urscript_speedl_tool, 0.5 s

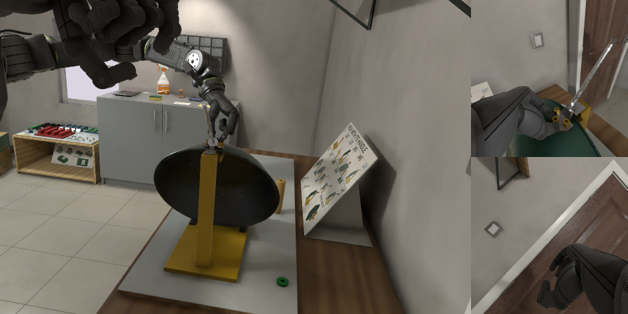R -61 29 265, 63 77 -10, 76 -64 -11, 11, tips 14 23 91, 14 56 92, 5 36 62, -8 34 55, -17 33 50. L -23 226 761, -19 86 -48, -93 -1 35, 0, tips 13 -30 105, 13 -48 105, 5 -37 58, -8 -34 52, -17 -33 46. Base. Camera 538, 3 33 94, 100 -8 0

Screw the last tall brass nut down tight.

speedl(in_tool([0.001, 0.000, 0.000, 0.00, 0.00, 0.00]), a=5) # right
rq_move(221) # right
set_thumb([0.000, 0.000, 0.000]) # right
set_index([0.000, 0.000, 0.000]) # right
set_middle([0.000, 0.000, 0.000]) # right
set_ring([0.000, 0.000, 0.000]) # right
set_little([0.000, 0.000, 0.000]) # right
speedl(in_tool([0.001, -0.001, 0.000, -0.09, 0.02, 0.16]), a=5) # left
rq_move(255) # left
set_thumb([0.000, 0.000, 0.000]) # left
set_index([0.000, 0.000, 0.000]) # left
set_middle([0.000, 0.000, -0.003]) # left
set_ring([0.000, 0.000, -0.003]) # left
set_little([0.000, -0.001, -0.002]) # left
set_base([0.000, 0.000, 0.000])
